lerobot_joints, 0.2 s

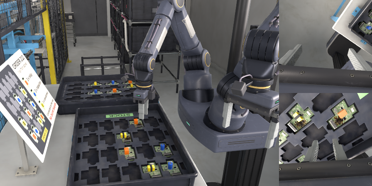R joints -44 44 -6 103 -15 48 82, 375 46 117, 0 0 -100, -52 -86 1, 34. L joints 18 -17 -28 107 -23 75 -14, 187 485 275, 0 0 -100, 48 -88 0, 110. Torso joints 517. Base. Camera 554 1011 624, -15 -91 -39, -99 16 1
{"right_j1.pos": -44.1, "right_j2.pos": 44.1, "right_j3.pos": -6.4, "right_j4.pos": 102.6, "right_j5.pos": -15.1, "right_j6.pos": 47.6, "right_j7.pos": 81.7, "right_grip.pos": 31, "left_j1.pos": 17.8, "left_j2.pos": -17.5, "left_j3.pos": -27.9, "left_j4.pos": 107.1, "left_j5.pos": -22.7, "left_j6.pos": 74.9, "left_j7.pos": -13.8, "left_grip.pos": 100, "t1.pos": 516.5, "forward.pos": 0.0, "left.pos": 0.0, "turn_left.pos": 0.0}

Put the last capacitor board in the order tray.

{"right_j1.pos": -48.0, "right_j2.pos": 49.0, "right_j3.pos": -3.6, "right_j4.pos": 96.5, "right_j5.pos": -14.9, "right_j6.pos": 50.0, "right_j7.pos": 81.1, "right_grip.pos": 31, "left_j1.pos": 17.8, "left_j2.pos": -17.5, "left_j3.pos": -27.9, "left_j4.pos": 107.0, "left_j5.pos": -22.6, "left_j6.pos": 74.9, "left_j7.pos": -13.8, "left_grip.pos": 100, "t1.pos": 516.5, "forward.pos": 0.0, "left.pos": -0.1, "turn_left.pos": 0.0}
